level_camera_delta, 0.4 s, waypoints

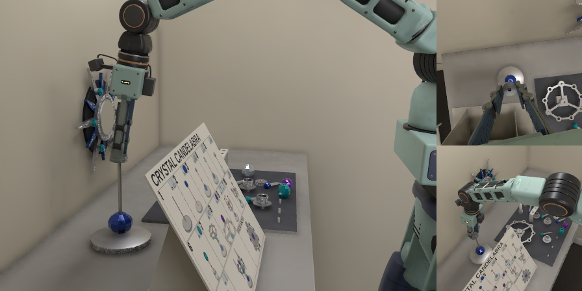R -206 255 1016, -17 99 1, 1 -1 100, 33. Base. Camera 1268, 1 23 97, 100 -2 0

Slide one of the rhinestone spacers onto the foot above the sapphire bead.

R500561500500500500495 B500500500
